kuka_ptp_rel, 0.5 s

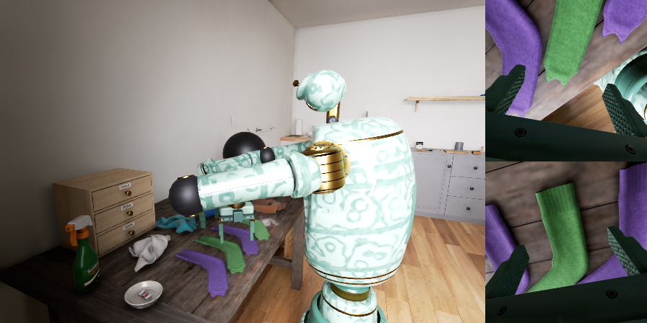R joints 86 2 -87 67 110 -107 100, 534 20 96, 0 -1 -100, -2 -100 1, 94. L joints 89 38 -97 127 107 -101 68, 366 123 103, 0 -1 -100, -81 -58 1, 92. Torso joints 278. Base. Camera -12 884 539, 41 -89 -19, -91 -42 0

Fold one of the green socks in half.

R: PTP_REL {A1 -4.50, A2 -1.76, A3 -0.91, A4 -4.03, A5 -6.04, A6 4.74, A7 -4.01}
R: GRIP(50.2)
L: PTP_REL {A1 -5.96, A2 -2.30, A3 -1.36, A4 -4.93, A5 -7.72, A6 2.64, A7 -3.98}
L: GRIP(50.4)
